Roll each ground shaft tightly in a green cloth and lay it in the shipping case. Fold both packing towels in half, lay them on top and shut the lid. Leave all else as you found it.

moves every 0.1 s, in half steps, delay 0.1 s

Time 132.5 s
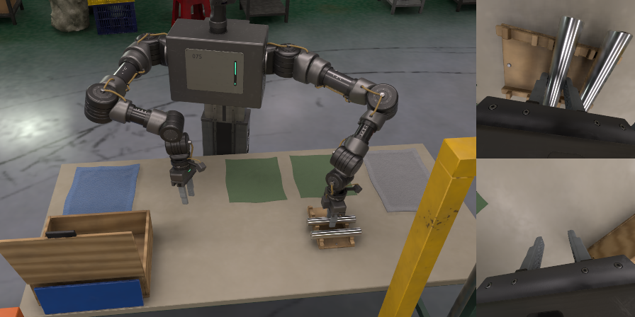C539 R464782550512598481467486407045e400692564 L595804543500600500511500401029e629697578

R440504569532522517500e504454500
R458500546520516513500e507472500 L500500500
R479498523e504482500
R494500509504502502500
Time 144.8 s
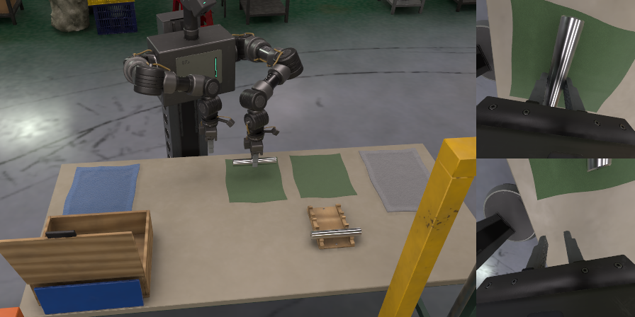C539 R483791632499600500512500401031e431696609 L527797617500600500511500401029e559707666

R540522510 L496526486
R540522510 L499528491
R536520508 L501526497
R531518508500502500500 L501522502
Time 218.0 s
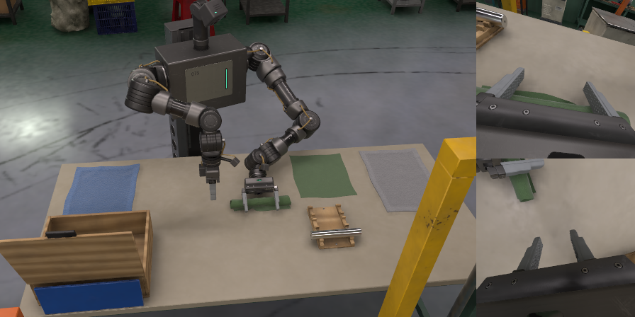C539 R487784557502598483510482402051e430695581 L534805557510536407401500489108e584778661

L500506488
L499506491
hold
L501504497
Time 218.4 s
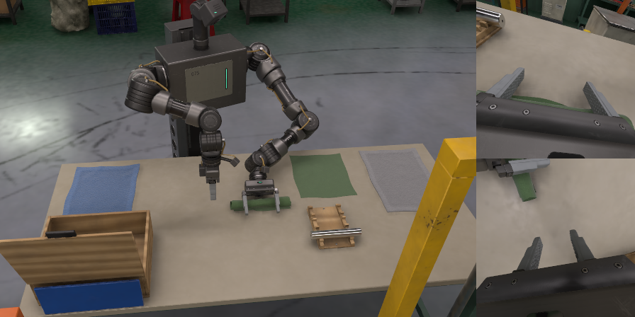C539 R487784557502598483510482402051e430695581 L534805554510537408401500489108e582778660

hold
L502504499
hold
hold
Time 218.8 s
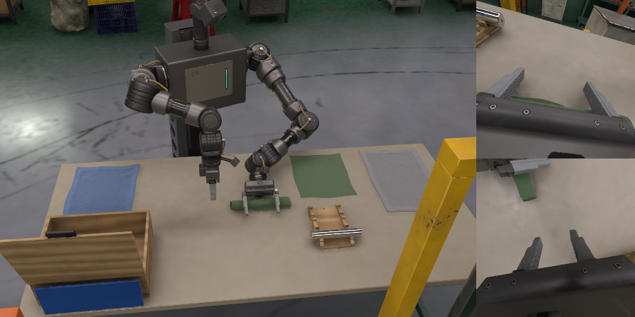C539 R487784557502598483510482402051e430695581 L534805554510537408401499489108e582778660

hold
L500506500
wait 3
L501508497
L501508494
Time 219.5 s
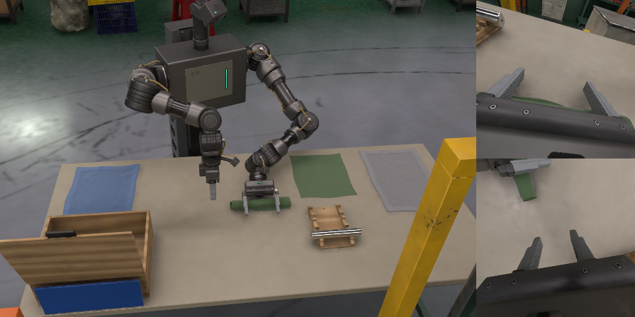C539 R487784557502598483510482402051e430695581 L534805554510537408401499489108e582778660

L502508492
L501508490
L501506490
L501506490
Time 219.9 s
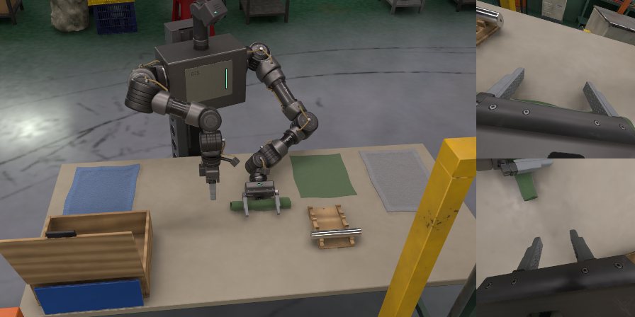C539 R487784557502598483510482402051e430695581 L534806553510537408401499489108e581778660

L501506490
L501506490
hold
L501506497
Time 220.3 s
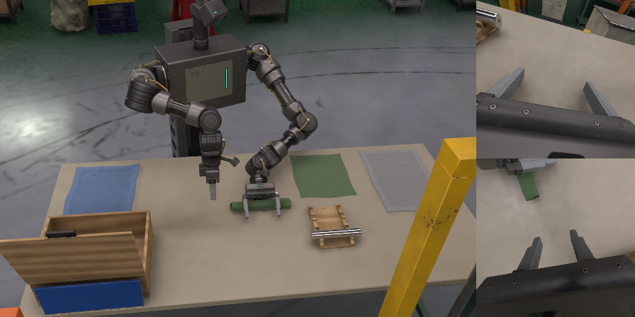C539 R487784557502598483510482402051e430695581 L534806551510537408401499489108e580778659

hold
hold
hold
L499494498501500497500
L501488497
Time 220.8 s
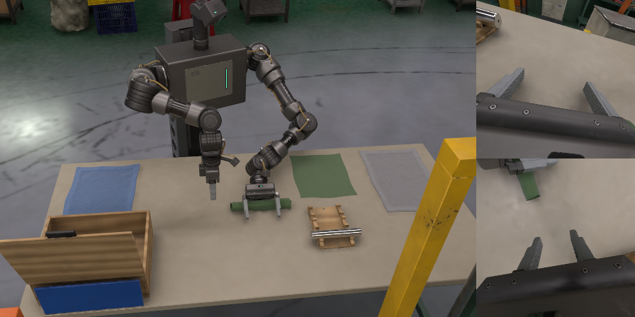C539 R487784557502598483510482402051e430695581 L534806550510537408401499489108e580778659

L502472499
L506460501499502498485
L514448510
L523442518500500500466
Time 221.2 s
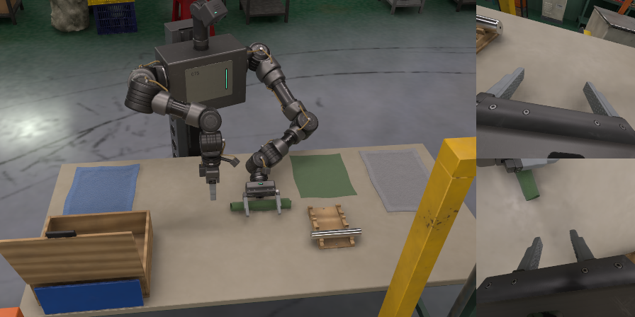C539 R487785557502598483510483402051e430695581 L535802550510537408401500490108e581776659

L533438529
L535436532500500500474
L537440531
L532448527500500500491
